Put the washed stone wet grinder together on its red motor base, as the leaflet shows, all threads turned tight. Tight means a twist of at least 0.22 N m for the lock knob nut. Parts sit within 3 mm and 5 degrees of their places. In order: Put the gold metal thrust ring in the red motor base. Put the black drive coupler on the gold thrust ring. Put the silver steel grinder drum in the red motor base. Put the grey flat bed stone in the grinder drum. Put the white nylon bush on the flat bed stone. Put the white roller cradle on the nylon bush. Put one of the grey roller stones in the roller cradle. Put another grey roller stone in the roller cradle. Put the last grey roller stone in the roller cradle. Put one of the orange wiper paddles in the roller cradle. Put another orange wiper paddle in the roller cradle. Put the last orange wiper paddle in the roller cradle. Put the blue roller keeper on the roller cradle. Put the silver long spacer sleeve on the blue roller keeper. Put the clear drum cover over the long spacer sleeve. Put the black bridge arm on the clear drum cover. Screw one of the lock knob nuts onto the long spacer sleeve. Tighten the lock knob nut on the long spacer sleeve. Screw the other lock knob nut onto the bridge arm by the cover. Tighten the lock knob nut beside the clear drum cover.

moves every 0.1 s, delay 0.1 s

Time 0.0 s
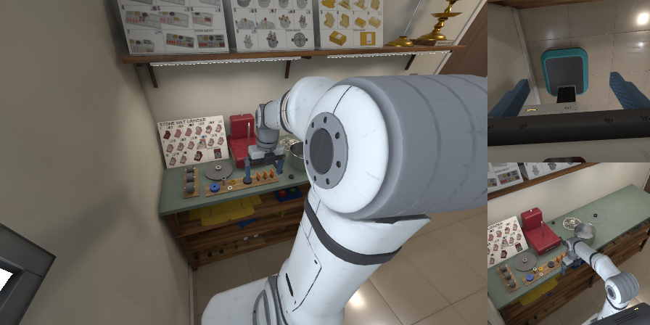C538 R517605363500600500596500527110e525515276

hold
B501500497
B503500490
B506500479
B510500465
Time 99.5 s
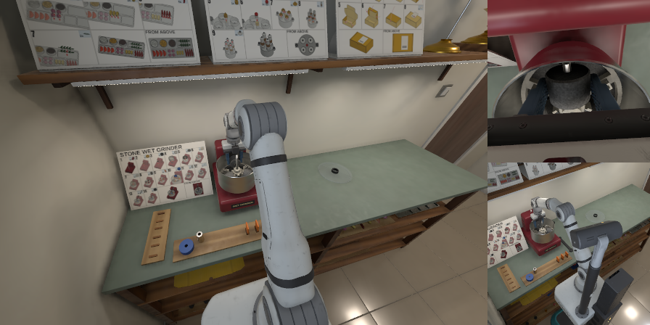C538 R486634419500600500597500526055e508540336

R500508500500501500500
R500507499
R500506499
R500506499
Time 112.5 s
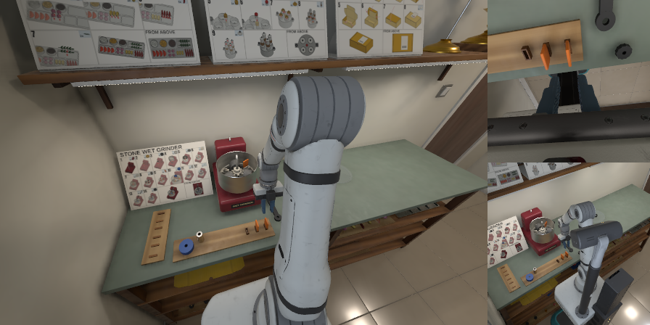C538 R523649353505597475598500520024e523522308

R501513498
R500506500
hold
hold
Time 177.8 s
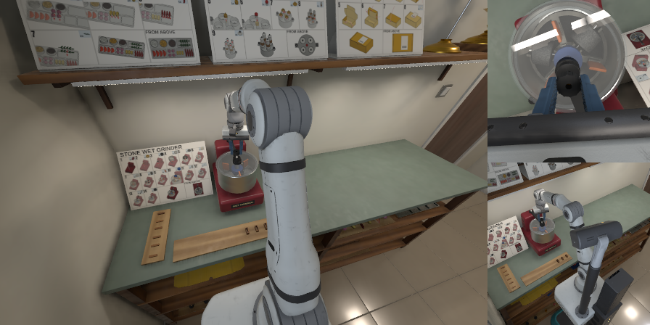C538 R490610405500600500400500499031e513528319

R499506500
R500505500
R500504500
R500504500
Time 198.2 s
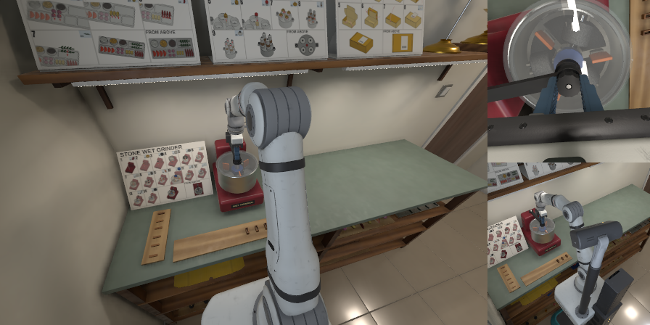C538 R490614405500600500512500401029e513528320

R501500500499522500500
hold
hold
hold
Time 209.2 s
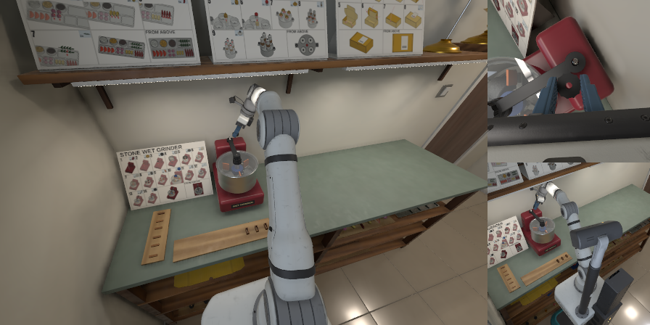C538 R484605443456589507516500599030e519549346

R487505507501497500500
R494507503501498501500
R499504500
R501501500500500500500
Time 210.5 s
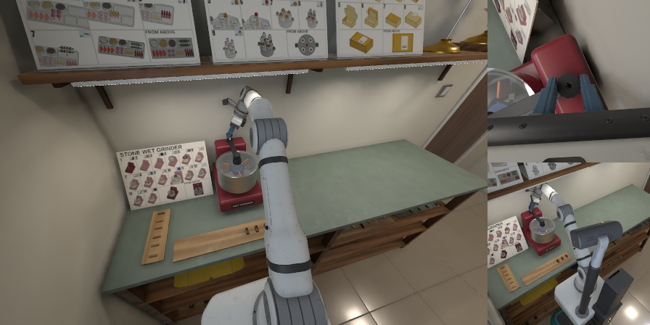C538 R477609446455589504509500600030e515556352

R500506500
R500505500
R500505500
R500505500
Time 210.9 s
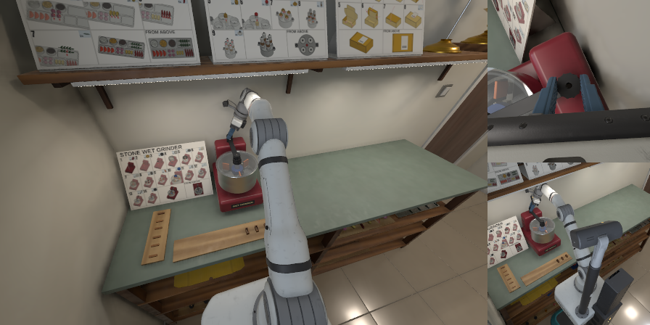C538 R478611446455589504509500600030e515556352

hold
hold
R499501501500522500500
R500500502500545500500
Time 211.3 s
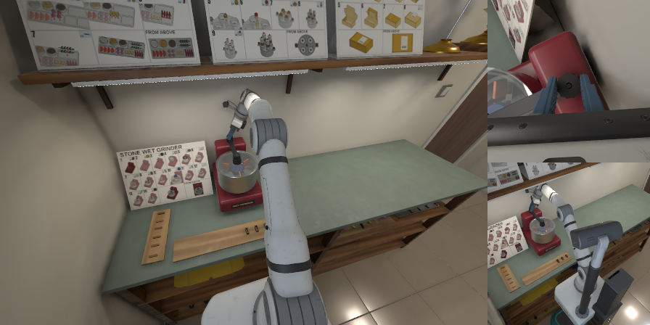C538 R478612446455589506513500599030e515557352

R501500502500553500500
R501500502500551500500
R501500502500548500500
R501500501500545500500
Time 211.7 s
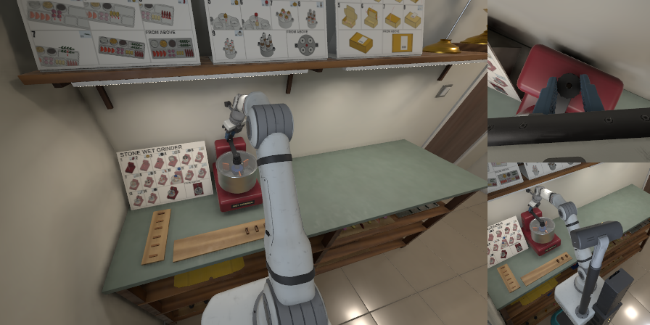C538 R478612448472589536578500562030e513542339

R502500501500544500500
R502500501500543500500
R502500500500544501500
R502500500500547501500
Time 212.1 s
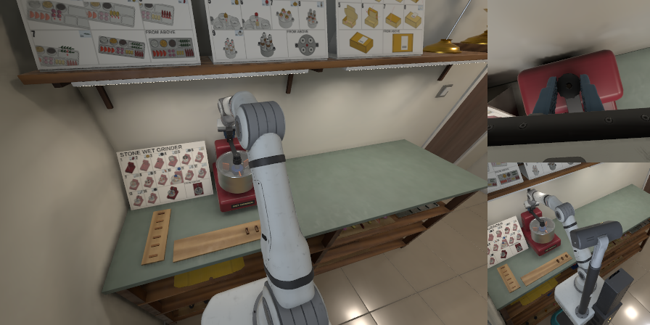C538 R479612448500589546600499501030e507539334

R502500499500550501500
R502500499500552501500
R502500498500552501510
R501500498501535500500
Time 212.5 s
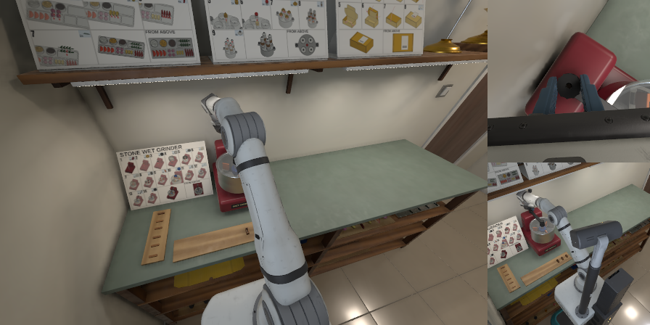C538 R480612447531589533574499433030e498548340

R500500499501510500500
R499500501500482501500
R499499502500460501500
R499498500500450500500
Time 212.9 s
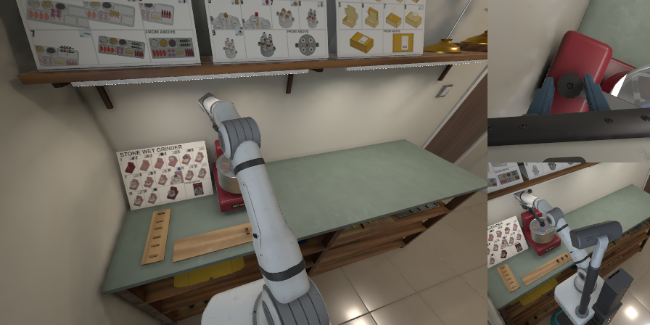C538 R480613447531589533574499432040e495553344

R499498499500449500500
R498500501500452500500
R498500501500455500500
R498499500500456500500
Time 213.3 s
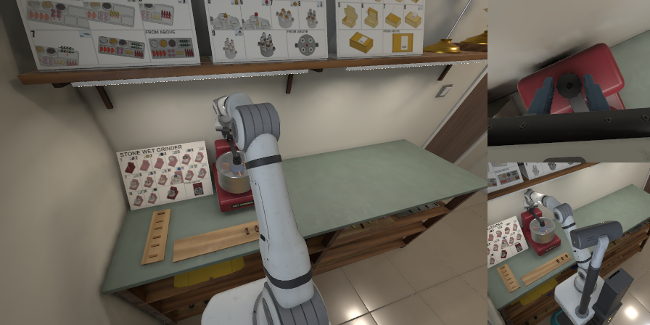C538 R479612448501589545600499500040e504541335

R498499500500457500500
R499500500500457500500
R499500499500455500500
R498500498500451500500
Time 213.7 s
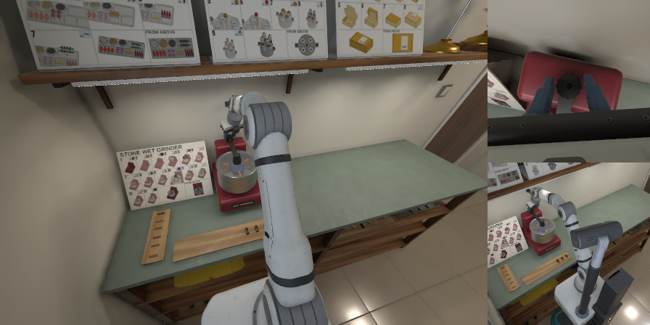C538 R478612447473589536580499560040e511540336

R498500498499448500500
R499501498499447500480
R500501498500461501500
hold
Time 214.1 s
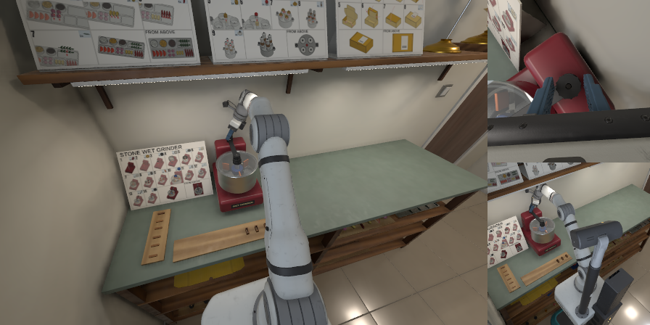C538 R478612446456589508518500598040e515552348

R499499499500511500500
R500499502500536499500
R501499502500550499500
R502499502500552500500
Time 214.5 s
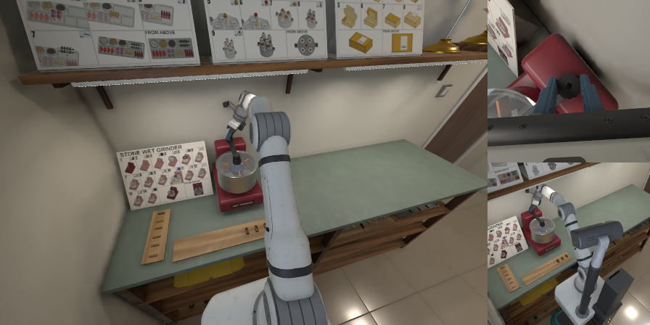C538 R477612447459589520544500590030e515550347

R502499501500550500500
R502499501500546500500
R502499501500543500500
R502499500500543500500
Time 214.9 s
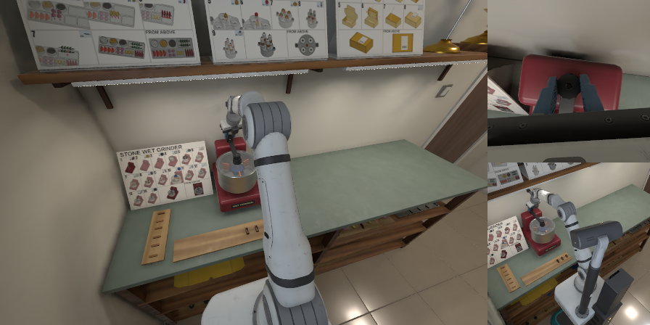C538 R479612448483589542592500538029e511540336

R502499500500543500500
R502499499500545500500
R502499499500548500500
R502499498500551500500
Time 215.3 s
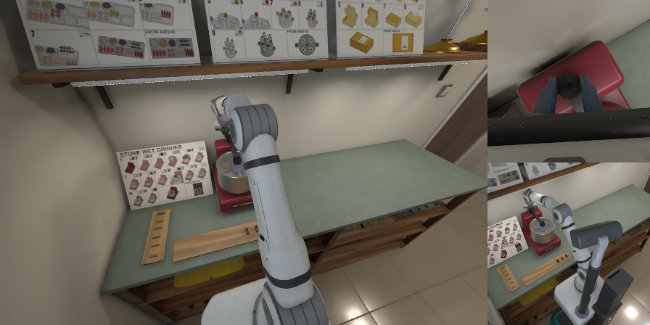C538 R480612447513589543596500473029e503541335

R502499498501553500500
R501499497501543500500
R500499498501523500500
hold
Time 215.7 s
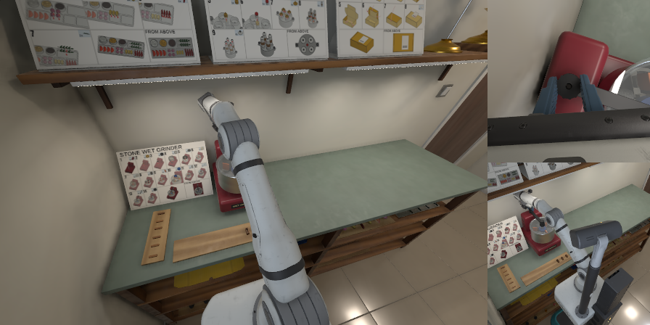C538 R480612447537589526559499419029e495555344

hold
R500499499500500500500
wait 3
R500499499500498500511
R500498499500493500500
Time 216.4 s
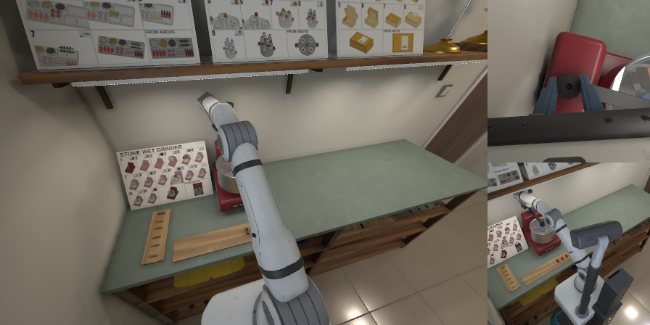C538 R480612447538589526557500418029e494557346

R499498500500476500500
R498499501500457500500
R499498500500449500500
R499499500500449501500
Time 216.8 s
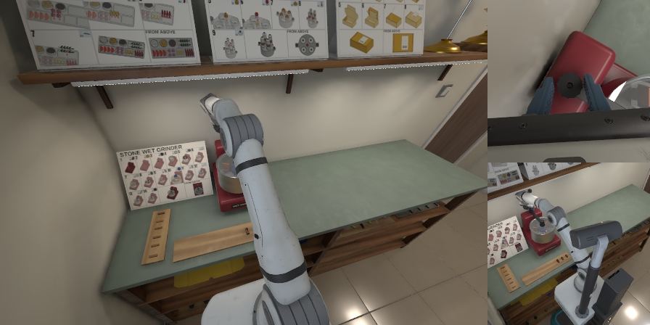C538 R480612447527589537582499443040e498548340

R498500501500453501500
R498499501500456500500
R498499500500457500500
R499500500500457500500
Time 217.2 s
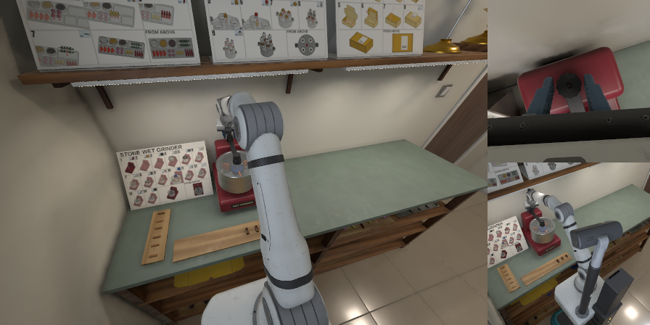C538 R479612447496589545599500511040e507540334

R499500499500456500500
R498500499500454500500
R498500498500451500500
R498501498500448500500
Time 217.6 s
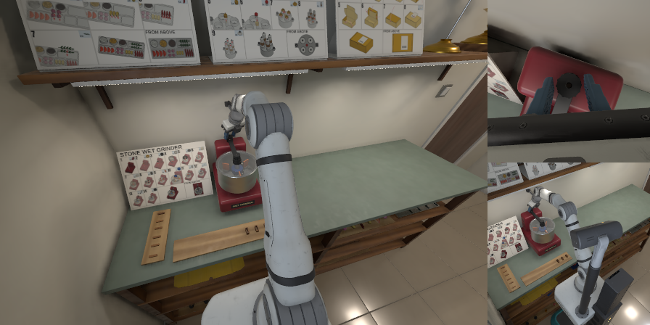C538 R478612447469589533572500570040e513542339

R499501498500448500479
R500501498500465500500
R500500499500489500500
R500498500500517500500
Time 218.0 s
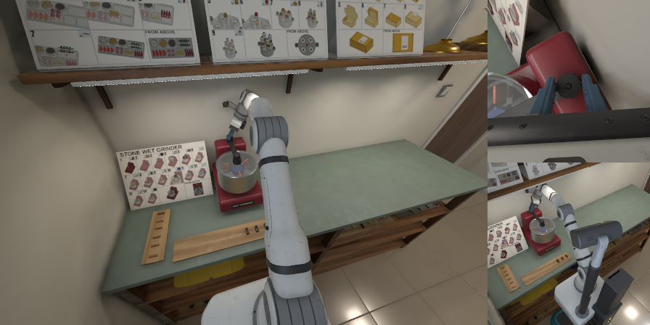C538 R478612446455589506512500599031e515555350

R501498501500540500500
R501498502501551500500
R502498501500552500500
R502498501500549500500
